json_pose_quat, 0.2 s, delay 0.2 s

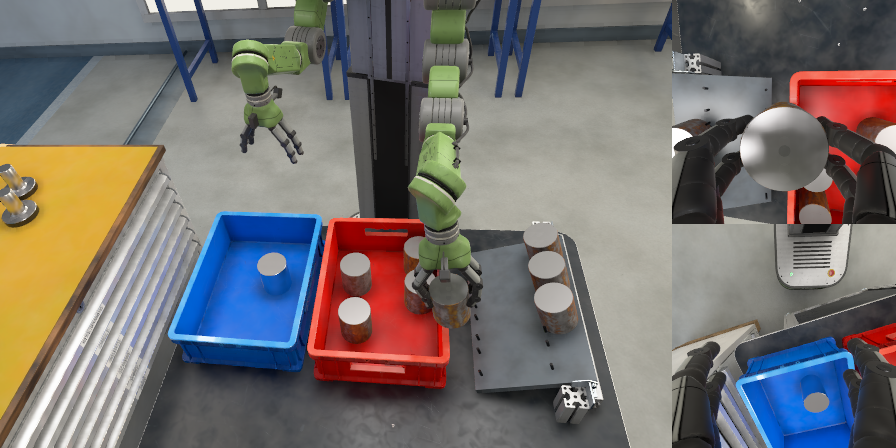R 346 -178 1007, 0 0 -100, 0 100 0, 126, tips 18 -74 147, 18 74 147, -18 74 147, -18 -74 147. L 617 363 977, 13 19 -97, 27 -95 -15, 59, tips 19 38 146, 18 -38 147, -18 -37 146, -18 38 146. Base. Camera 1189 454 1798, -60 -34 -73, -40 91 -10
{"right": {"position": [0.346, -0.178, 1.007], "rotation": [0.002, 0.000, -1.000, 0.001], "gripper": 0.126, "thumb": [0.018, -0.074, 0.147], "index": [0.018, 0.074, 0.147], "middle": [-0.018, 0.074, 0.147], "ring": [-0.018, -0.074, 0.147]}, "left": {"position": [0.617, 0.363, 0.977], "rotation": [0.086, -0.985, -0.132, -0.078], "gripper": 0.059, "thumb": [0.019, 0.038, 0.146], "index": [0.018, -0.038, 0.147], "middle": [-0.018, -0.037, 0.146], "ring": [-0.018, 0.038, 0.146]}, "base": [0.000, 0.000, 0.000]}

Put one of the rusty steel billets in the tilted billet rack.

{"right": {"position": [0.345, -0.179, 1.007], "rotation": [0.001, 0.000, -1.000, 0.000]}, "left": {"position": [0.625, 0.441, 0.954], "rotation": [0.133, -0.980, -0.127, -0.077], "gripper": 0.045, "thumb": [0.018, 0.001, 0.134], "index": [0.018, 0.014, 0.124], "middle": [-0.018, 0.014, 0.124], "ring": [-0.018, -0.013, 0.125]}}
